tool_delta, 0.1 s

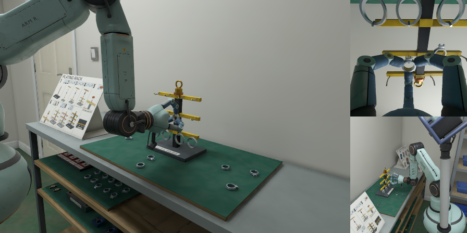R 15 193 823, 64 9 77, -64 -49 59, 22, tips 0 -19 130, 18 10 131, -16 9 130. Base. Camera 356, 1 23 97, 100 -4 0

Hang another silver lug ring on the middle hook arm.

R501499515499501501485t500512493i483489487m515491488 B500500500
